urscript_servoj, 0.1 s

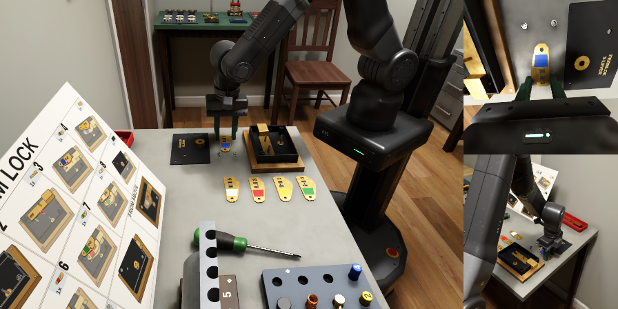R joints 15 44 94 0 41 104, 493 -184 12, 1 0 -100, 87 -49 0, 36. Torso joints 415. Base. Camera 942 434 489, -50 -65 -58, -81 59 3
servoj([0.2639, 0.7686, 1.6490, 0.0068, 0.7182, 1.8115])
rq_move(171)
set_torso([0.415])
set_base([0.000, 0.000, 0.0000])

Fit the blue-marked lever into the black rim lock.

servoj([0.2641, 0.7609, 1.6481, 0.0073, 0.7269, 1.8111])
rq_move(191)
